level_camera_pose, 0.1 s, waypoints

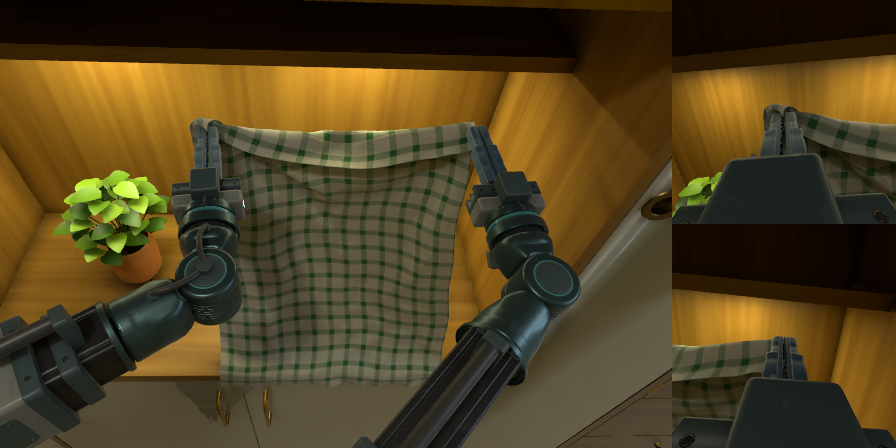R 214 424 512, -12 -9 99, 99 -1 12, 2. L -157 437 507, -17 -3 98, 99 0 17, 3. Camera 1803, 3 77 63, 100 -4 0
R553606378488491599599499512002 L461609377483497598599500517003

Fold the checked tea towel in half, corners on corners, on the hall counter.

R553623408487521597599499514000 L461627407488527596599499512000
